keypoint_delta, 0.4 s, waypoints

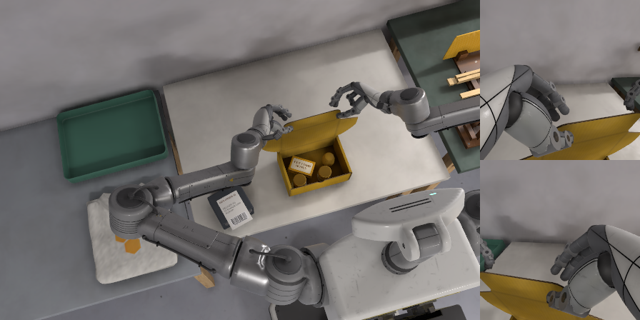R 219 1274 667, -68 71 -19, -26 1 97, 24, tips 15 31 134, 26 71 136, 6 71 135, -11 43 72. L 65 1272 626, 68 71 18, 26 0 -97, 23, tips 15 -31 134, 26 -70 135, 6 -70 135, -11 -43 72. Base. Camera 1561, -6 93 37, 100 6 0

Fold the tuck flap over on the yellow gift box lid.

R481519495498500509503500490t501504500i500494499m500494500r501500500 L519520504496499512503499489t501493500i500506500m500507500r500500500
